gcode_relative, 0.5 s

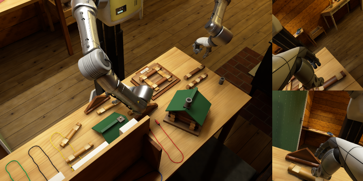R 344 -310 79, -37 -37 -85, -93 10 36, 35, tips 14 25 134, 25 76 135, 7 77 135, -11 44 71. L 491 254 158, 0 0 -100, 100 -5 0, 36, tips 14 -24 134, 26 -77 135, 7 -77 135, -11 -43 71. Base. Camera 1086 -797 1194, -48 43 -77, 67 74 0

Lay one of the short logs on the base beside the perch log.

T1 G91 G1 X2.3 Y-1.7 Z-18.5 A0.0 B0.0 C0.5 S35.0
T2 G91 G1 X0.0 Y0.0 Z0.0 A0.0 B0.0 C0.0 S36.4
